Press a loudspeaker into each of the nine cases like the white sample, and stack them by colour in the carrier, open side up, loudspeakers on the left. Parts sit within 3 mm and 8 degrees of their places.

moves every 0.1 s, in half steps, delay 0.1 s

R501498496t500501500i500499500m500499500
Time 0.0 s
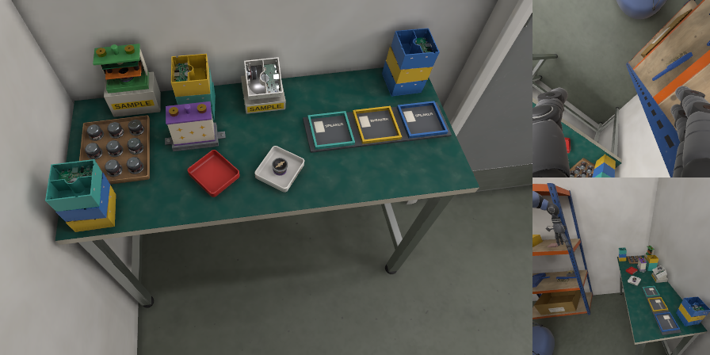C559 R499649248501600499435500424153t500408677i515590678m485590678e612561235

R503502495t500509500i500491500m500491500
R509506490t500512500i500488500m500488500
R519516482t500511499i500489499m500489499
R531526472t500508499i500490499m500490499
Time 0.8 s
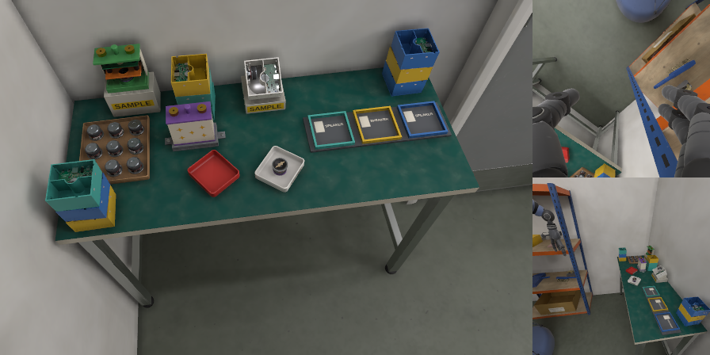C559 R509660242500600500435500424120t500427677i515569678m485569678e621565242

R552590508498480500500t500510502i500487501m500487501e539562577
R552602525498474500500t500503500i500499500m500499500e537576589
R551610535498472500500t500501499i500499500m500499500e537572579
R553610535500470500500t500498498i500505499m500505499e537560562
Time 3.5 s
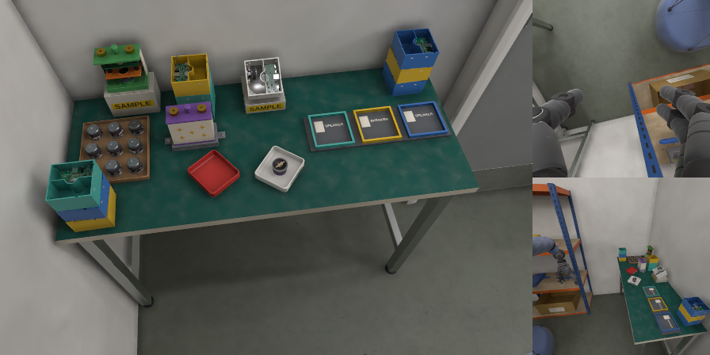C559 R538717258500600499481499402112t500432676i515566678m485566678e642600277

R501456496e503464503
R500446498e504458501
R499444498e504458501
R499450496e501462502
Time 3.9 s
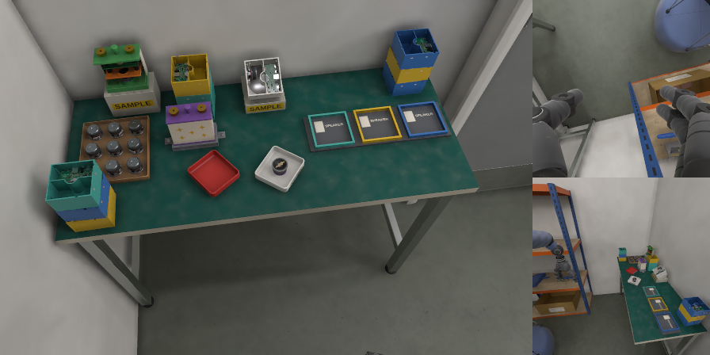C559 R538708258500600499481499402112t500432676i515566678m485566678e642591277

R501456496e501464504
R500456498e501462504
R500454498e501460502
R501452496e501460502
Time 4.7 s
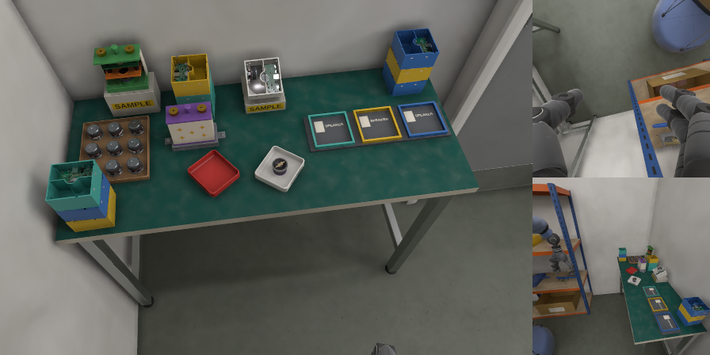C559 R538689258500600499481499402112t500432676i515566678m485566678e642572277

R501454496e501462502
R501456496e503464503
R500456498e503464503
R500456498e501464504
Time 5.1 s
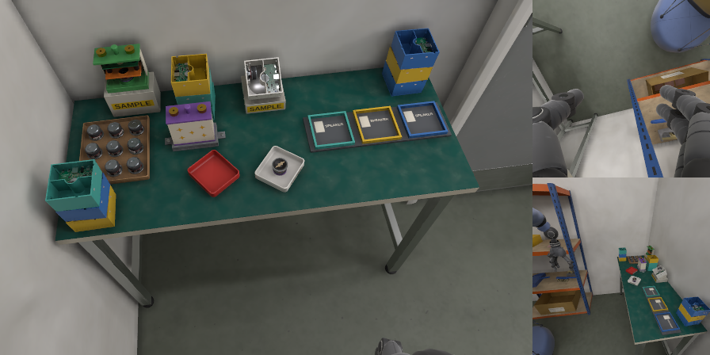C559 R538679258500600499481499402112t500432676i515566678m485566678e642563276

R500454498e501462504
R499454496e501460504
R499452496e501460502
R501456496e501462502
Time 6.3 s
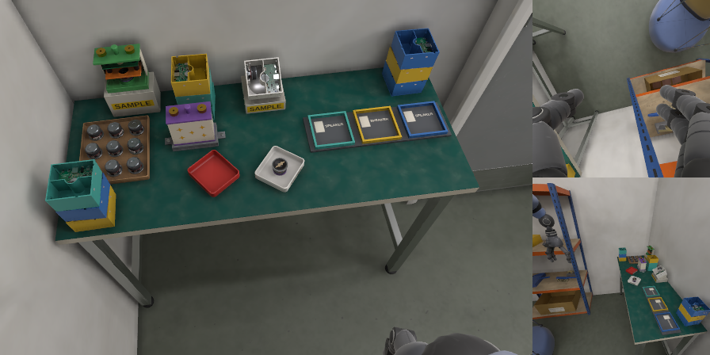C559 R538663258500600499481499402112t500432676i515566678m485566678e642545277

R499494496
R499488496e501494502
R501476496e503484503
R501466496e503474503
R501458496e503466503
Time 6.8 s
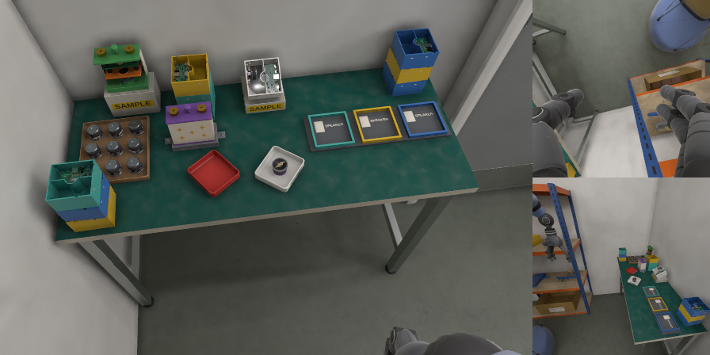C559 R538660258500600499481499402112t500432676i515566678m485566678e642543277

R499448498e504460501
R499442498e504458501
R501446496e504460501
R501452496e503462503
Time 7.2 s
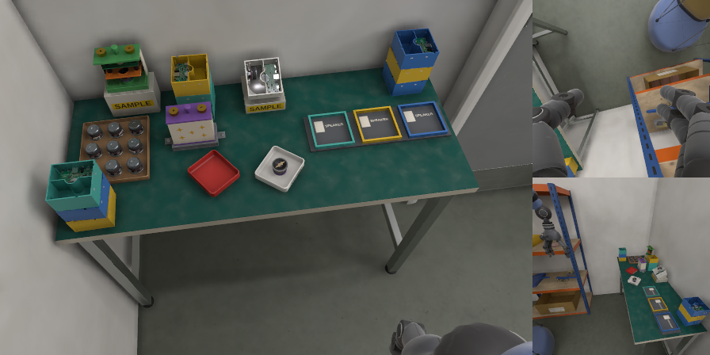C559 R538650258500600499481499402112t500432676i515566678m485566678e642534277

R501456496e503464503
R501458496e501464504
R501456496e501462504
R499454496e501460502
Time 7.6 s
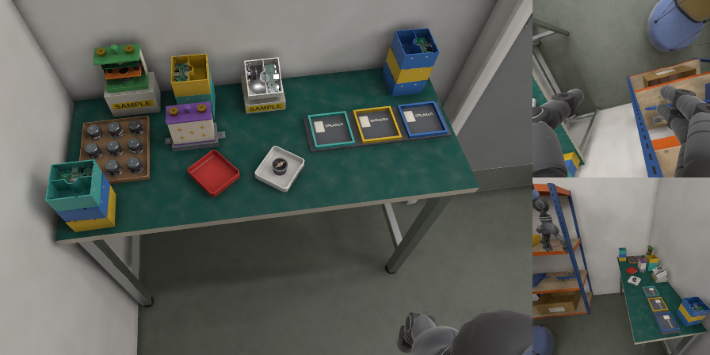C559 R538641258500600499481499402112t500432676i515566678m485566678e642525277

R499454496e503462503
R501454496e503464503
R500456498e503464505
R500452498e503462503
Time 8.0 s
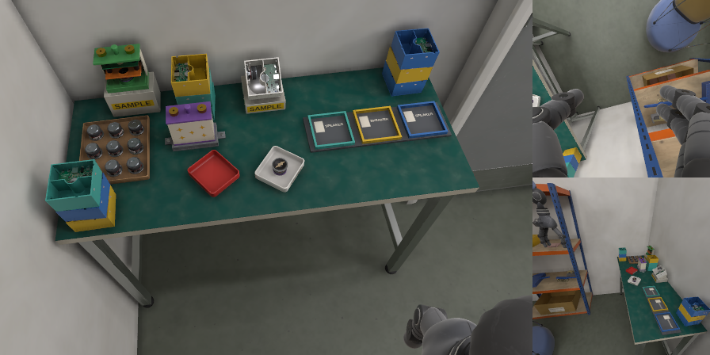C559 R538632258500600499481499402112t500432676i515566678m485566678e642516277

R501454496e503462503
R499456496e501464502
R499458496e501466504
R501456496e503464503
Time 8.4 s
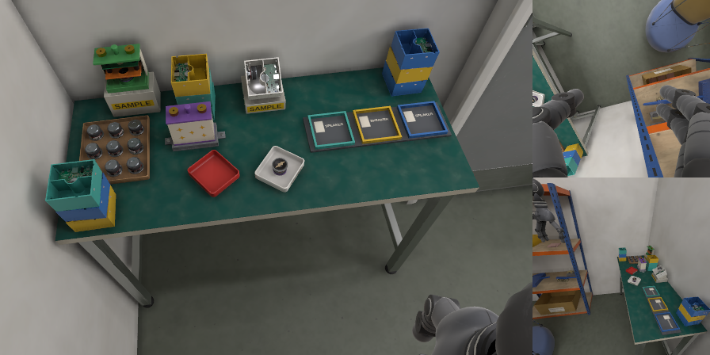C559 R538623258500600499481499402112t500432676i515566678m485566678e642507276

R501454496e503462503
R501454496e503462503
R499456496e501464504
R499458496e501464504
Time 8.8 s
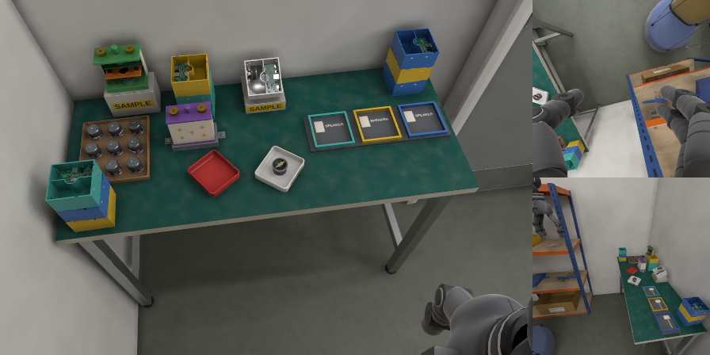C559 R538614258500600499481499402112t500432676i515566678m485566678e642498276

R501464496e501466506
R501474496e501476506
R501486496e503490505
hold
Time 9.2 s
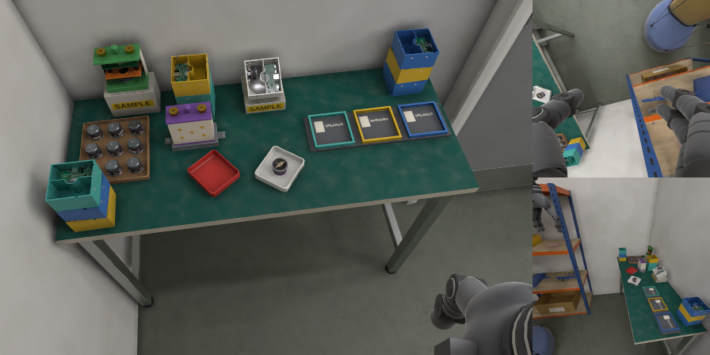C559 R538607258500600499481499402112t500432676i515566678m485566678e642490277

hold
hold
B502498501
B505494503
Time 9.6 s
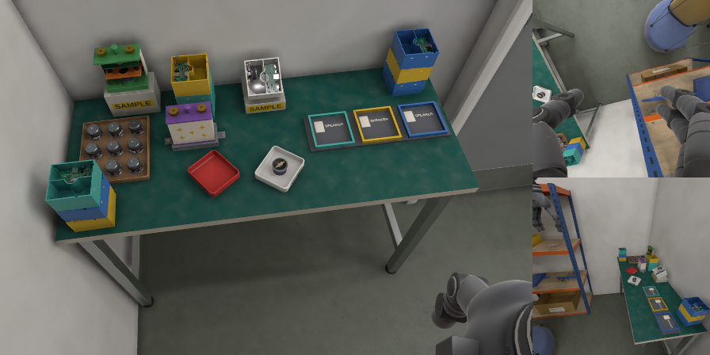C559 R538607258500600499481499402112t500432676i515566678m485566678e642490277

B508489506
B512485508
B515481509
B518477511
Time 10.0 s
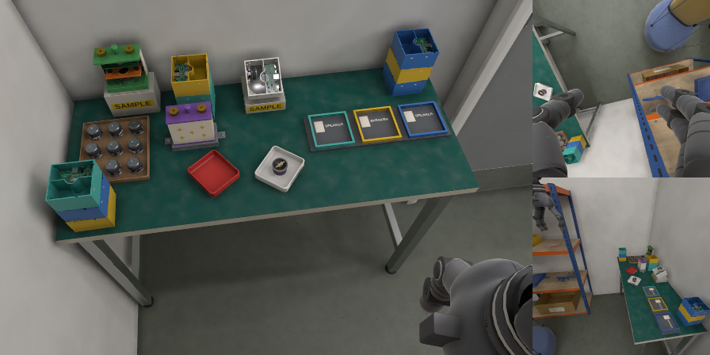C559 R535607264500600499482500402112t500432676i515566678m485566678e639490283

B521474514
B525470516
B527467517
B530464519
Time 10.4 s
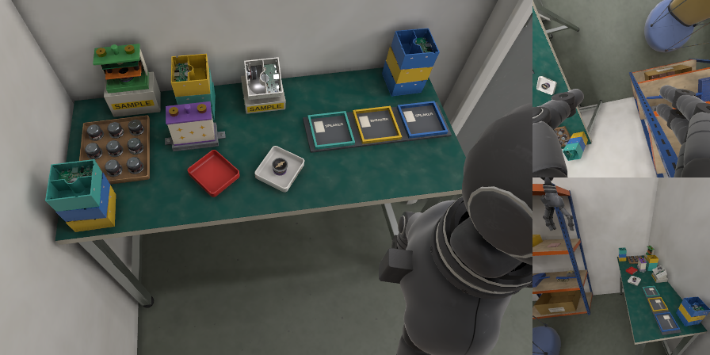C559 R529607275500600499487500401112t500432676i515566678m485566678e633490298

B532461520
B534458522
B536456523
B538454524
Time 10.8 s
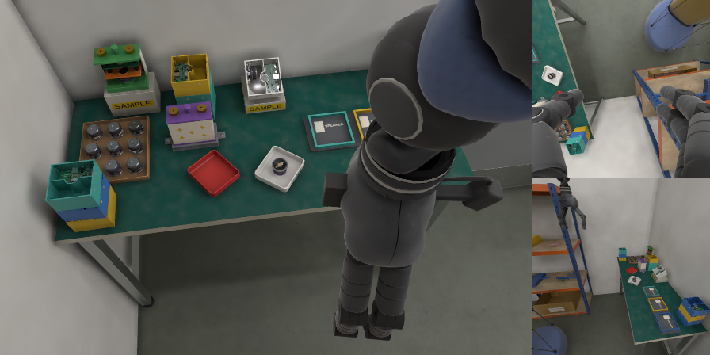C559 R519607292500600499493499400112t500432676i515566678m485566678e622490320

B539453524
B540452525
B541451526
B541450526
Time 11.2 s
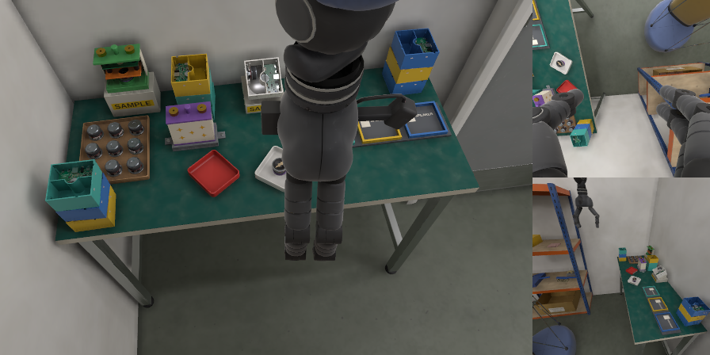C559 R506607312501600499500499400112t500432676i515566678m485566678e607490346

B541450526
B541451526
B541451526
B540452525
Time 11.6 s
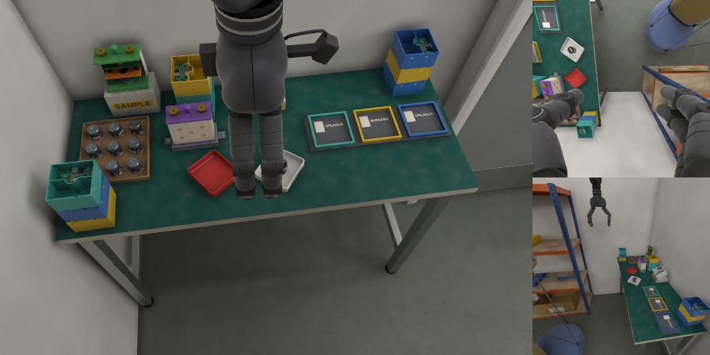C559 R491607331501600499508499400112t500432676i515566678m485566678e588490373

B538453525
B537455524
B536457522
B534459521
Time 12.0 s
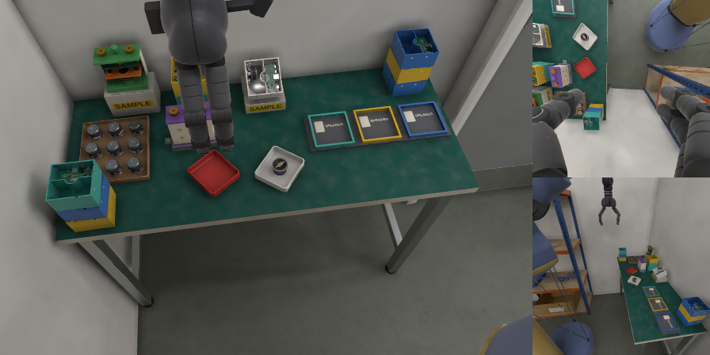C559 R475607347501600499515499401112t500432676i515566678m485566678e569489397

B531462520
B529465519
B526468517
B523471515
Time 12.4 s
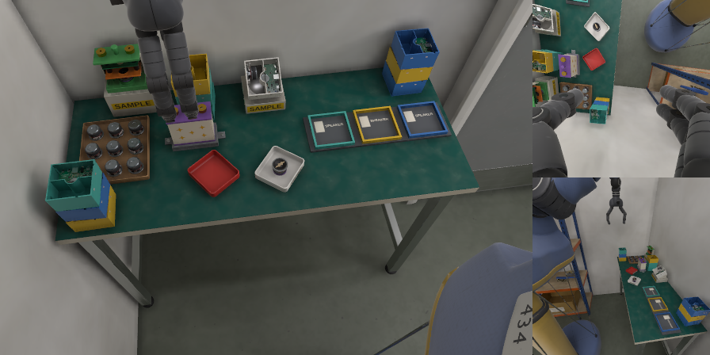C559 R462607360501600499520499402112t500432676i515566678m485566678e552489415

B520475513
B518478511
B514482509
B511487507
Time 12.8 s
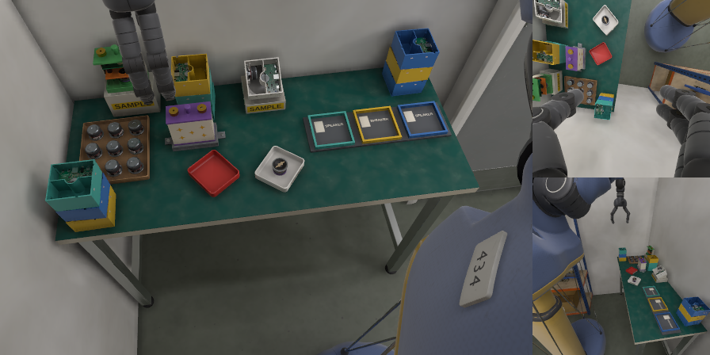C559 R453607368501600500524499403112t500432676i515566678m485566678e540489427

B507491505
B504495502
hold
hold
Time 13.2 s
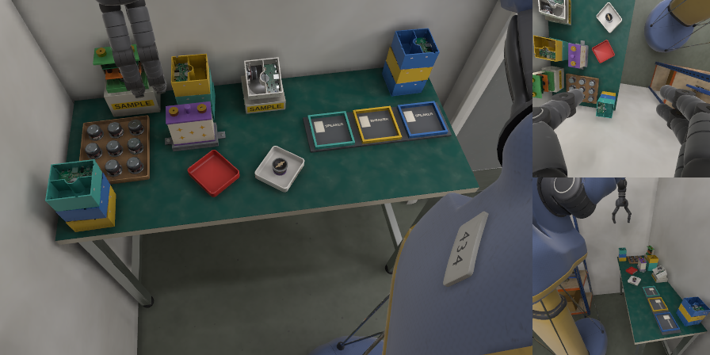C559 R450607370501600500525499403112t500432676i515566678m485566678e536489432

hold
hold
hold
R492510498500506500500
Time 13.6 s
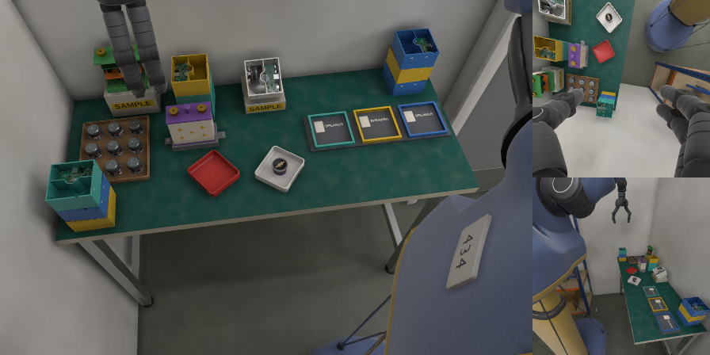C559 R450607370501600500525499403112t500432676i515566678m485566678e536490432

R482524498500514500500
R463546500498528500500
R449566500496540499500e445540506
R434584503496550499500e431550504
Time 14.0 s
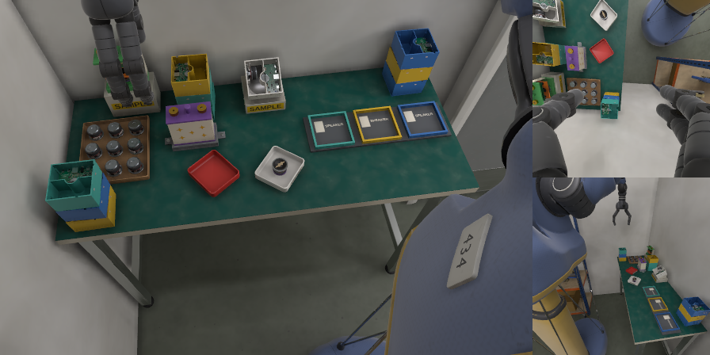C559 R445614370501600498511498401112t500432676i515566678m485566678e530493432

R425596505496556499500e423560502
R421602506496560499500e421570504
R421602504496560499500e422574500
R421602504496560499500e424578499
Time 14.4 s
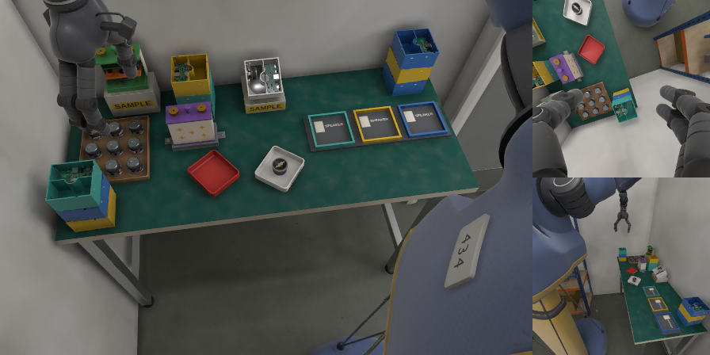C559 R428635372503600495470496405112t500432676i515566678m485566678e514503431

R421602504496560499500e425582495
R421602506494560499500e430584494
R421602506495560497500e430588490
R419602505497560497500e431592486
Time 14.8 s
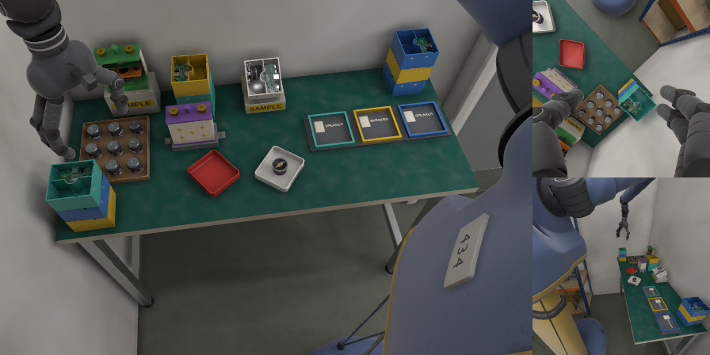C559 R411657373503599490432495426112t500432676i515566678m485566678e497519429

R419602505497560495500e432596482
R421600504497560495500e434596476
R425598503497556497500
R437586504499546498500e460608488
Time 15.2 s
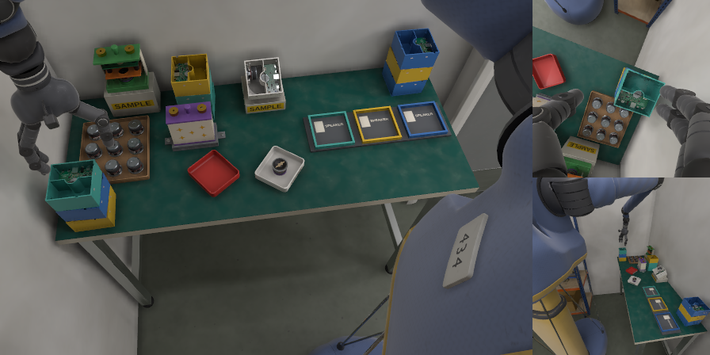C559 R394679374504599487408499462112t500432676i515566678m485566678e482537424

R452570503499536498500e469598491
R473546502498524500500
R486524499500512502500
R497506497
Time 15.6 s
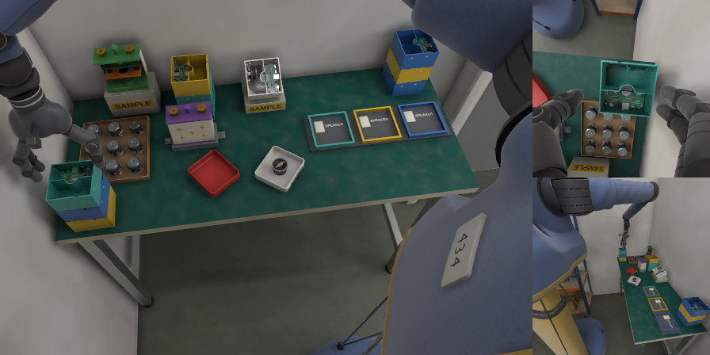C559 R385693375503599484401501484112t500432676i515566678m485566678e475555421

hold
R501496496
hold
hold
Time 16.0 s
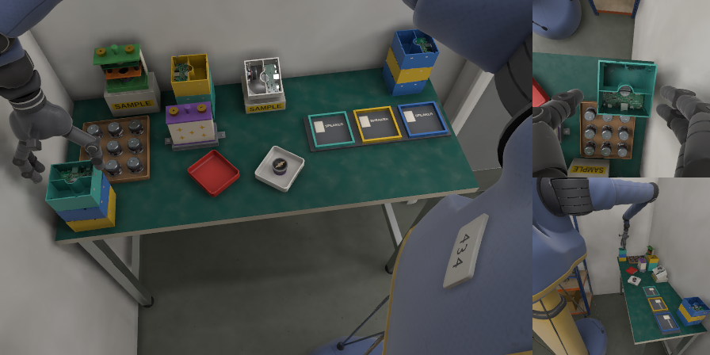C559 R385694374502599484401500485112t500432676i515566678m485566678e475556421

hold
R499502494500502500500
R496510491
R495524488
R495534488500502500500
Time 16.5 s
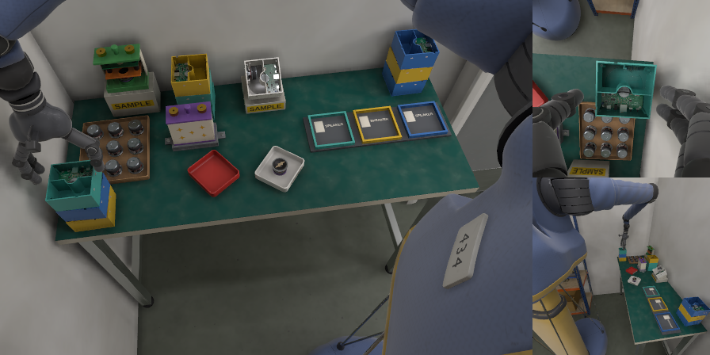C559 R384695374502599484401500485112t500432676i515566678m485566678e474557420

R496542491
R499538496
R502530499502500500500e488522489
R502516499e490512489
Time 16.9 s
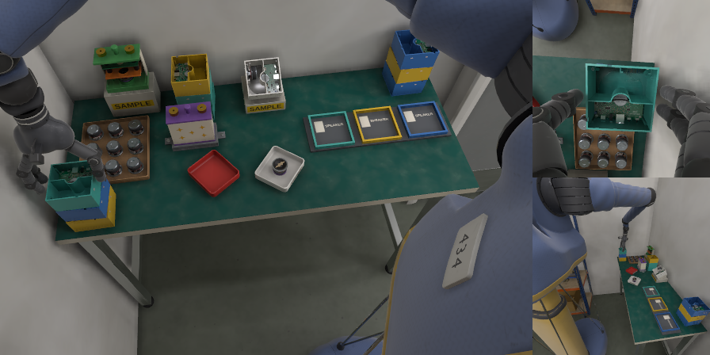C559 R383704372503599484401501486112t500432676i515566678m485566678e472563418

hold
R503498497
hold
hold
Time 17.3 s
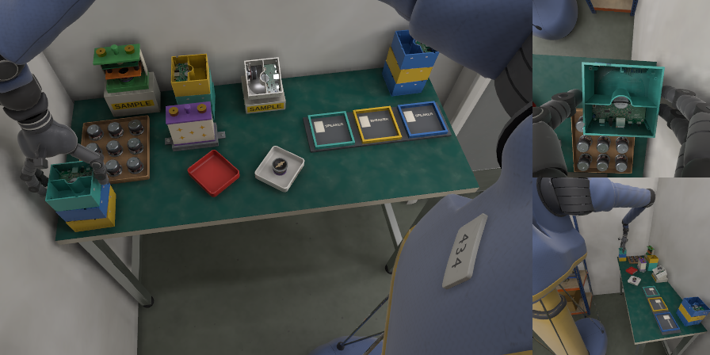C559 R383706372502599485401500486112t500432676i515566678m485566678e471564418

R500498498t500505500i500496500m500496500
Rt500512500i500488500m500488500
Rt500504500i500498500m500498500
Rt500499500i500498500m500498500
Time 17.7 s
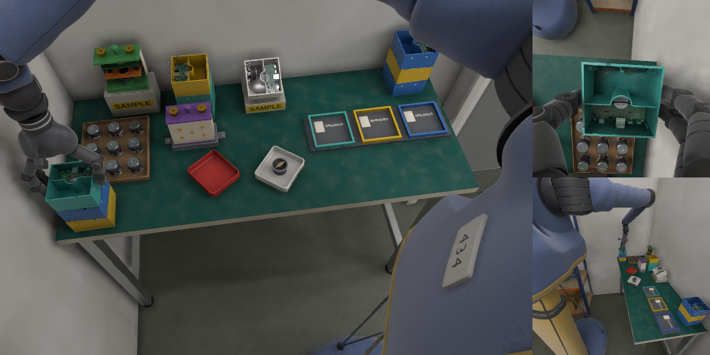C559 R383706373502599485401500486098t500439676i515560678m485560678e471564418

Ri500498500m500498500
Rt500504501i500493500m500493500
Rt500511500i500489500m500489500
Rt500513500i500489500m500489500
R503494497t500513500i500489500m500489500
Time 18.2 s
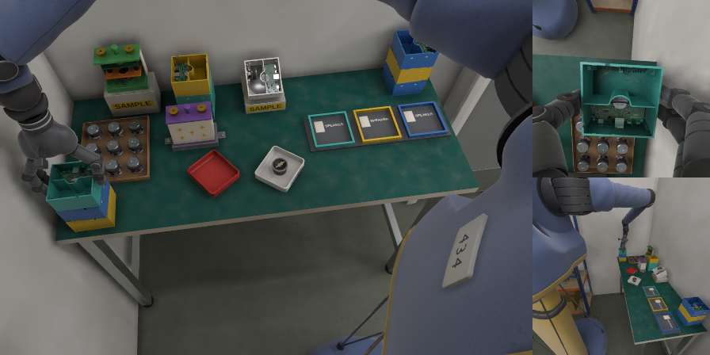C559 R383706373502599485401500486096t500439677i515557678m485557678e471564418

R505488497
R509478498
R526468502500496500500
R550462506500494500500
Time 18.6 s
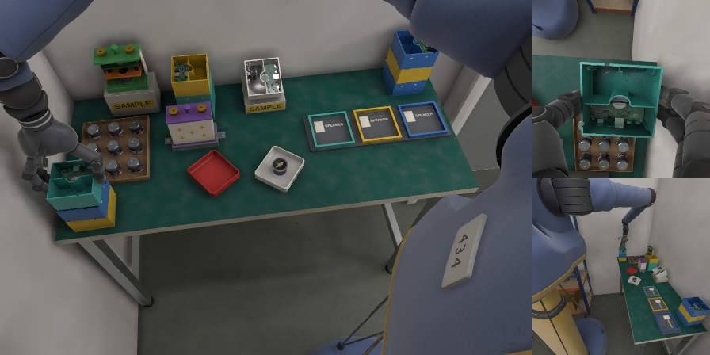C559 R384704373502599485401500486095t500439677i515556678m485556678e472563418

R580466509500490500500e549474544
R604470512500488500500e563472554
R620478514500486500500e576478561
R628484516500484498500e577484557
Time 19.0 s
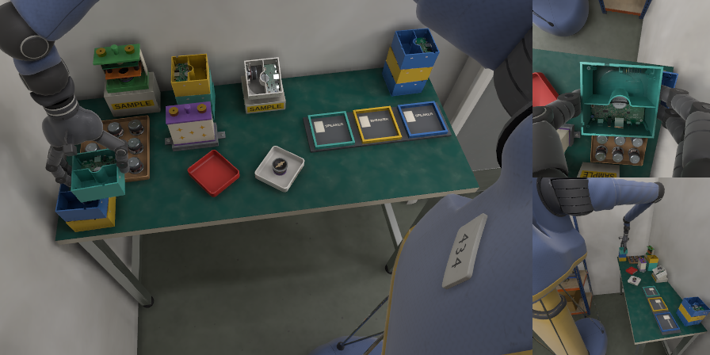C559 R402698376503599485402499479095t500439677i515556678m485556678e483557428

R630492514500484498500e581490556
R628494514500484498500e582492552
R630500514500484498500e587498551
R630502514499484498500e587502547
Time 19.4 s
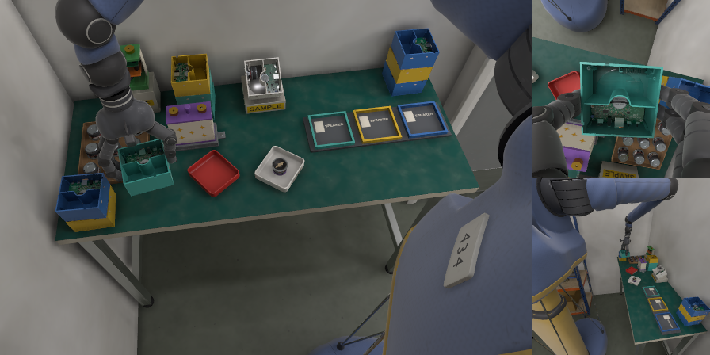C559 R429696380504599486405499467095t500439677i515556678m485556678e501553441

R632506517499484498500e588506543
R630510516500484498500e591508542
R630514516500484498500e588514535
R628516516500484498500e595520535
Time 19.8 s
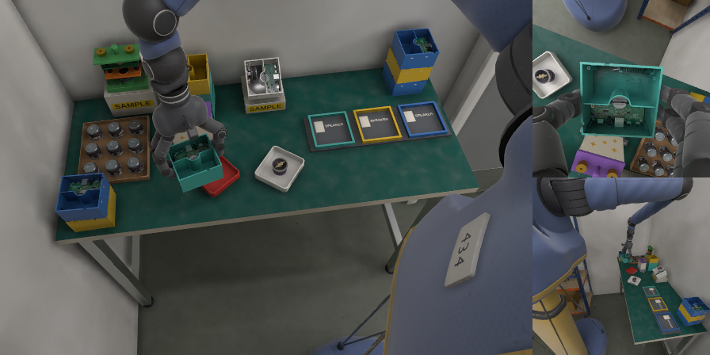C559 R456698384505599487410499457095t500439677i515556678m485556678e521554451

R628520516500484498500e597526531
R628526514500484498500e596526527
R626528513500486498500e599528523
R624530515500486498500e606532521
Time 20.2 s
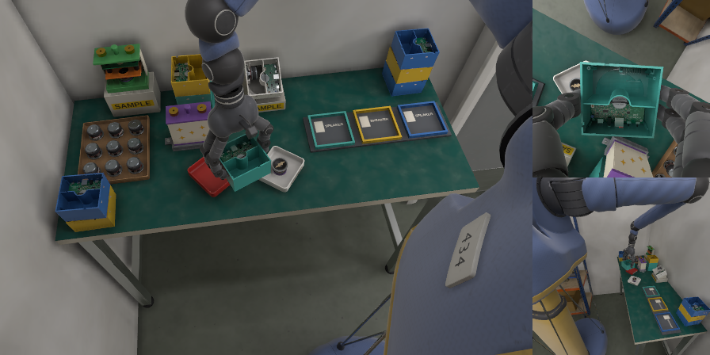C559 R483704388507599488416499446095t500439677i515556678m485556678e542558458

R624534515500484498500e611532518
R622538514500484498500e614538513
R622540514500486498500e616536507
R622544514500486498500e617536501
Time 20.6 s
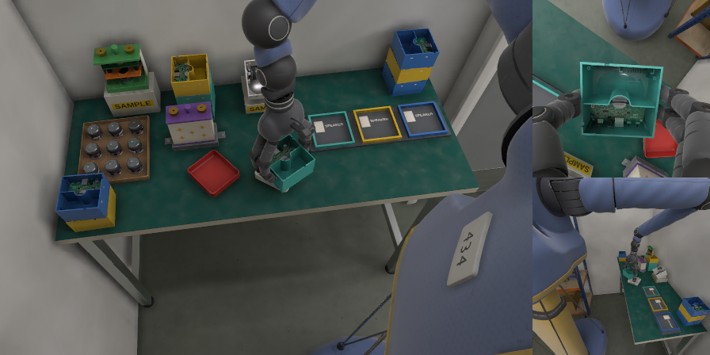C559 R509712392509599488422500437095t500439677i515556678m485556678e564565462

R620546514500486498500e618536495
R618550513500486498500e619536491
R608550513500488500500e608528486
R594550510500488500500
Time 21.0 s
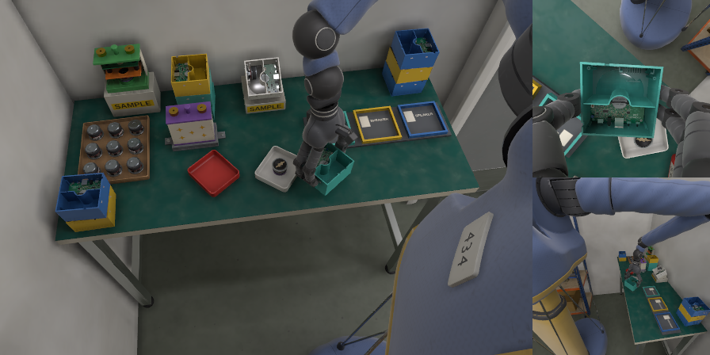C559 R534723396511599489429500429095t500439677i515556678m485556678e589572462

R570546508500492500500
R548540505500494498500
R524526502
R508514500
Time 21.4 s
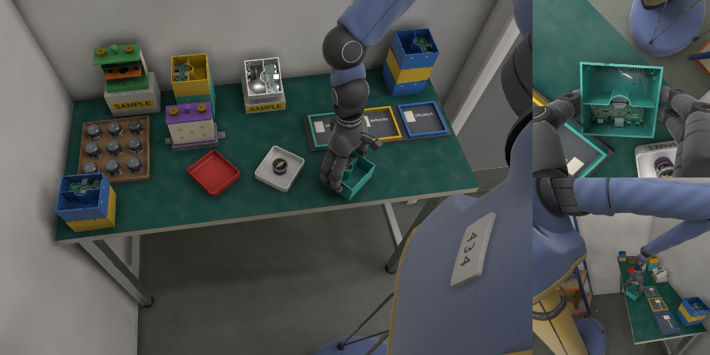C559 R547732398512599489433500425095t500439677i515556678m485556678e600575460

R502504499
hold
R502502499
hold
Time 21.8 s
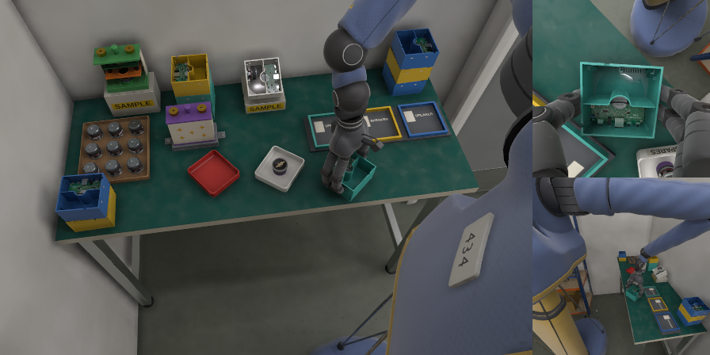C559 R548733398512599489433500425095t500439677i515556678m485556678e599576460

Rt500510500i500492500m500492500
Rt500503500i500497500m500497500
R500500498t500499500i500501500m500501500
R500498498t500498500i500502500m500502500e515504495
R500496498t500497500i500503500m500503500
R503486497t500496500i500504500m500504500
R500474498t500495500i500508500m500508500
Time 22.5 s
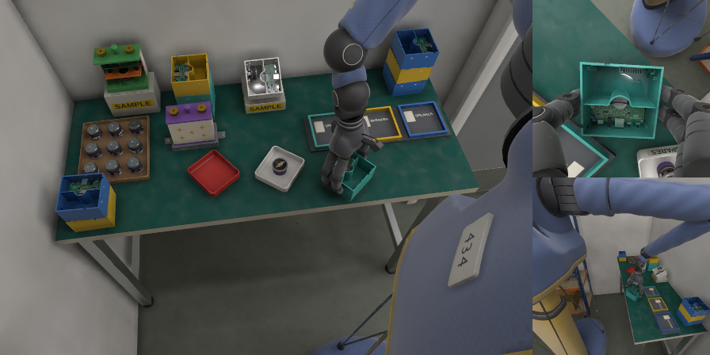C559 R548734398512599489433500425100t500436677i515559678m485559678e601577460

R500460498
R501452496e543492492
R501456496e532492493
R500468498e521492497
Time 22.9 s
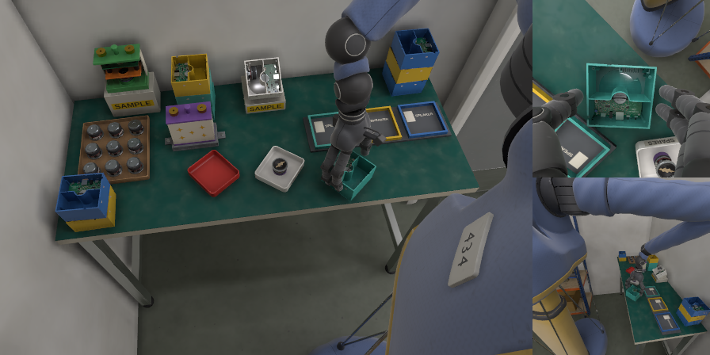C559 R548726398512599489433500426112t500432677i515566678m485566678e608576458

R500484498e513498497
Re509498498
hold
hold
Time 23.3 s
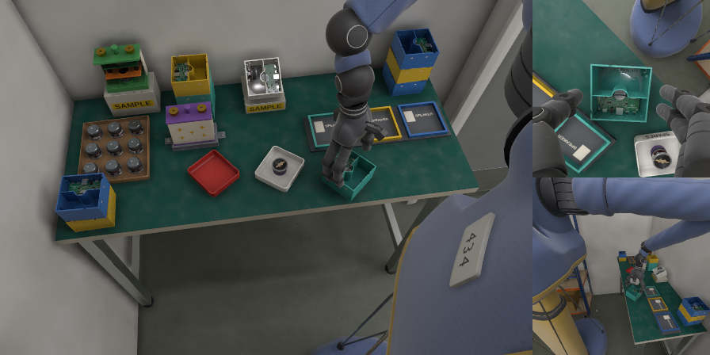C559 R548722398512599489433500425112t500432677i515566678m485566678e610575458

hold
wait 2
R499498496
hold
hold
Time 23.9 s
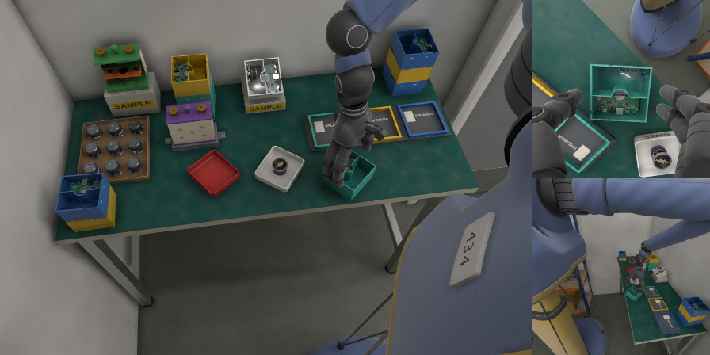C559 R548723398512599489433500426112t500432677i515566678m485566678e610575458

hold
R490492500500496502500t500511500i500492500m500492500
R472484504500490502500t500515500i500489500m500488500
R449472507499482504500i500488500m500488500
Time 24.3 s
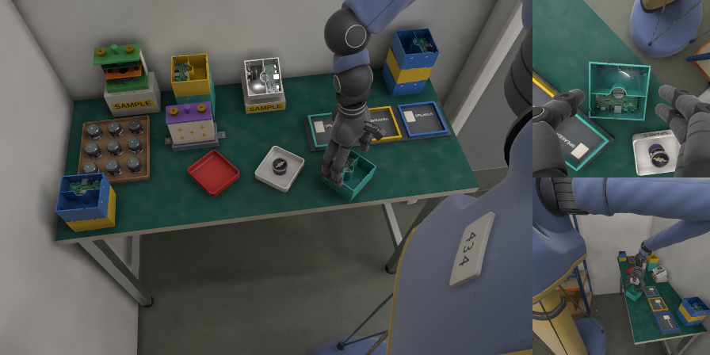C559 R546722398511599489435499424103t500437677i515562678m485563678e609575458

R428462510499474504500t500505500i500488500m500488500
R404452514499466506500t500502500i500488500m500488500
R389448517499460506500t500503500i500488500m500488500
R385448518501458506500t500506500i500488500m500488500
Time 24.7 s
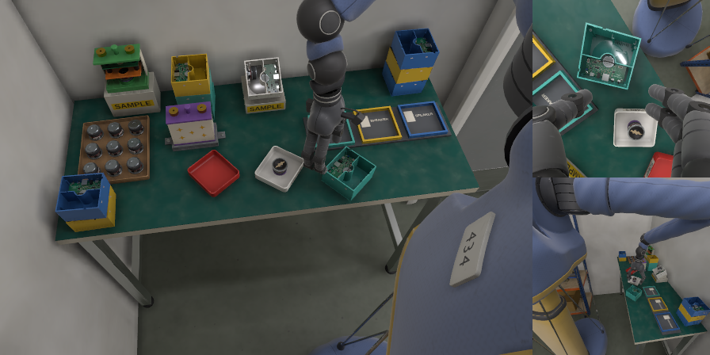C559 R529714401510599490452496412079t500446677i515548678m485547678e600574460

R383452518501458506500t500511500i500488500m500488500
R380454519501458506500t500512500i500488500m500488500
R380458519499456506500t500512500i500495500m500495500
R378462519501456506500t500512500i500496500m500496500
